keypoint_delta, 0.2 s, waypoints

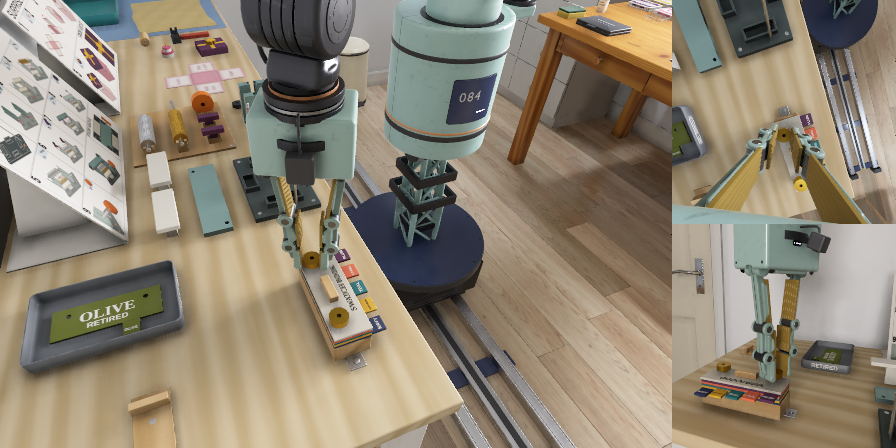R -33 465 447, 0 100 0, 100 0 -8, 25. Camera 552, 1 68 74, 100 -1 0

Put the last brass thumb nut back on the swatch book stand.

R500500500487500512513500488
